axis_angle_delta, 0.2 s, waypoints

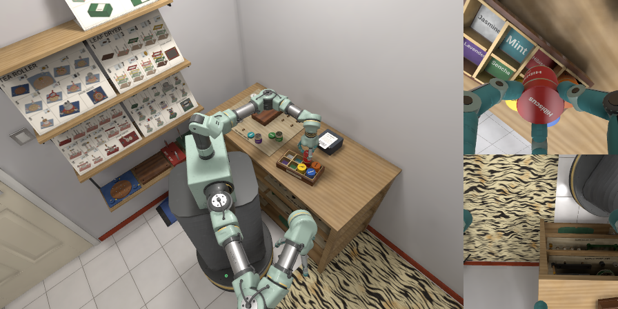R 298 -400 259, 0 0 -100, 0 100 0, 142, tips 0 -82 147, 71 41 147, -71 41 147. L 537 144 140, -1 0 -100, 95 32 -1, 41, tips 0 27 146, 24 -14 145, -26 -17 146. Base. Camera 134 -742 1306, -1 65 -76, 98 -16 -14

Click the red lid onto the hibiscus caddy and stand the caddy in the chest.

right position: 0.0 0.0 0.0
left position: 0.0 0.0 0.0; rotation: 0.55 -0.84 0.03 0.4; gripper: 2.6; thumb: 0.0 -2.6 -1.2; index: -3.0 1.8 -1.8; middle: 3.3 2.0 -2.0
base: 0.0 0.0 0.0
